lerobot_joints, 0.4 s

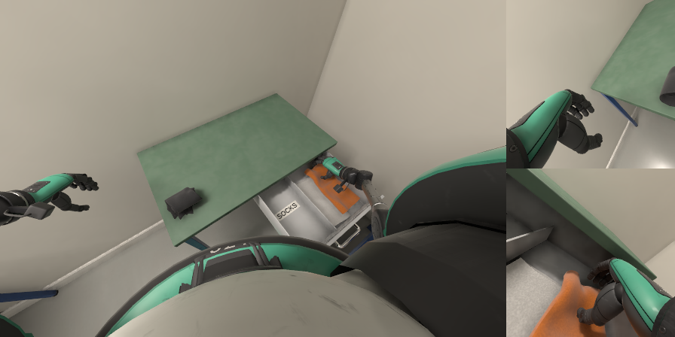R joints 8 24 20 39 99 -46 -106, 433 -453 693, 35 11 -93, 89 27 36, 58, tips 15 8 123, 21 81 126, 4 80 125, -12 81 121, -27 83 109. L joints 9 104 -46 118 38 -12 55, 387 401 950, 9 -1 -100, -98 18 -9, 44, tips 15 -17 124, 21 -76 125, 4 -77 125, -12 -77 122, -28 -79 109. Torso joints 371. Base. Head -14 56. Camera 78 -17 1415, 52 -14 -84, -25 -97 1
{"right_j1.pos": 8.4, "right_j2.pos": 23.9, "right_j3.pos": 20.1, "right_j4.pos": 39.3, "right_j5.pos": 99.4, "right_j6.pos": -45.7, "right_j7.pos": -106.1, "right_grip.pos": 60, "right_thumb_x.pos": 14.7, "right_thumb_y.pos": 7.5, "right_thumb_z.pos": 123.4, "right_index_x.pos": 21.2, "right_index_y.pos": 80.8, "right_index_z.pos": 125.6, "right_middle_x.pos": 3.8, "right_middle_y.pos": 80.4, "right_middle_z.pos": 125.3, "right_ring_x.pos": -12.4, "right_ring_y.pos": 80.8, "right_ring_z.pos": 121.5, "right_little_x.pos": -27.2, "right_little_y.pos": 83.0, "right_little_z.pos": 109.4, "left_j1.pos": 9.1, "left_j2.pos": 104.2, "left_j3.pos": -46.3, "left_j4.pos": 118.4, "left_j5.pos": 38.4, "left_j6.pos": -12.3, "left_j7.pos": 55.1, "left_grip.pos": 46, "left_thumb_x.pos": 15.0, "left_thumb_y.pos": -17.5, "left_thumb_z.pos": 124.2, "left_index_x.pos": 20.8, "left_index_y.pos": -76.1, "left_index_z.pos": 125.4, "left_middle_x.pos": 4.0, "left_middle_y.pos": -76.5, "left_middle_z.pos": 125.4, "left_ring_x.pos": -12.2, "left_ring_y.pos": -76.7, "left_ring_z.pos": 121.9, "left_little_x.pos": -27.7, "left_little_y.pos": -78.9, "left_little_z.pos": 109.1, "t1.pos": 370.9, "forward.pos": 0.0, "left.pos": 0.0, "turn_left.pos": 0.0, "pan.pos": -14.3, "tilt.pos": 56.2}

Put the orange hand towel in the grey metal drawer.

{"right_j1.pos": 7.7, "right_j2.pos": 23.9, "right_j3.pos": 20.3, "right_j4.pos": 40.3, "right_j5.pos": 99.5, "right_j6.pos": -45.8, "right_j7.pos": -105.8, "right_grip.pos": 57, "right_thumb_x.pos": 15.7, "right_thumb_y.pos": 11.3, "right_thumb_z.pos": 124.2, "right_index_x.pos": 21.2, "right_index_y.pos": 81.6, "right_index_z.pos": 125.3, "right_middle_x.pos": 3.8, "right_middle_y.pos": 80.6, "right_middle_z.pos": 125.2, "right_ring_x.pos": -12.5, "right_ring_y.pos": 80.9, "right_ring_z.pos": 121.4, "right_little_x.pos": -27.6, "right_little_y.pos": 82.5, "right_little_z.pos": 109.7, "left_j1.pos": 9.1, "left_j2.pos": 104.2, "left_j3.pos": -46.2, "left_j4.pos": 118.5, "left_j5.pos": 38.5, "left_j6.pos": -12.3, "left_j7.pos": 55.1, "left_grip.pos": 46, "left_thumb_x.pos": 15.1, "left_thumb_y.pos": -17.4, "left_thumb_z.pos": 124.2, "left_index_x.pos": 20.8, "left_index_y.pos": -76.7, "left_index_z.pos": 125.1, "left_middle_x.pos": 4.1, "left_middle_y.pos": -76.7, "left_middle_z.pos": 125.1, "left_ring_x.pos": -12.2, "left_ring_y.pos": -76.5, "left_ring_z.pos": 121.9, "left_little_x.pos": -27.5, "left_little_y.pos": -79.2, "left_little_z.pos": 109.1, "t1.pos": 370.9, "forward.pos": 0.0, "left.pos": 0.0, "turn_left.pos": 0.0, "pan.pos": -14.2, "tilt.pos": 56.1}
